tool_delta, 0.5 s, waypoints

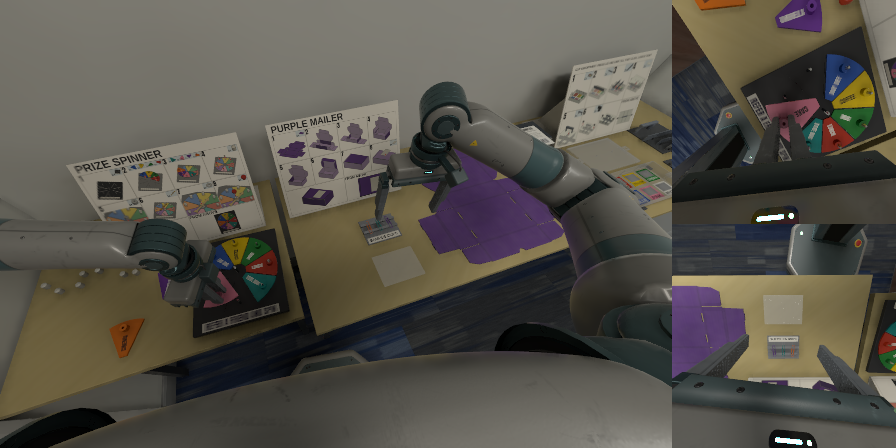R 172 498 371, 0 100 0, -99 0 -17, 128. L -293 628 204, 0 100 0, 2 0 100, 16. Base. Camera 1517, 0 83 55, 100 0 0

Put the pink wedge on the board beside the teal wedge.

R501500500 L466501504500499511484 B500500500
